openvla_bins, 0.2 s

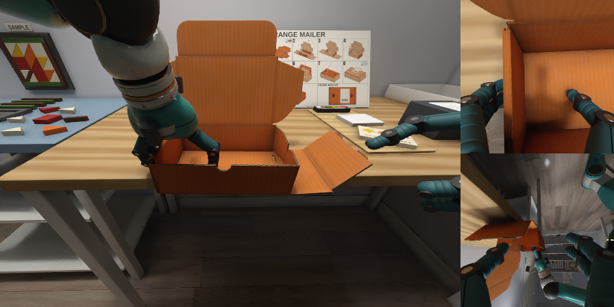R 218 12 209, -80 42 43, -16 54 -82, 89, tips 0 -54 146, 12 53 147, -12 53 147. L -87 17 314, 2 59 81, 99 8 -8, 92, tips 0 55 145, 12 -54 147, -12 -54 146. Base. Head 0 32. Camera 1000, 0 -85 -53

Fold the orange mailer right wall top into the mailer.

134 155 133 131 125 151 185 128 128 128 128 128 128 128 128 128 128 128 128 128 128 128 197 128 128 128 128 128 128 128 128 128 128 128 128 128 128
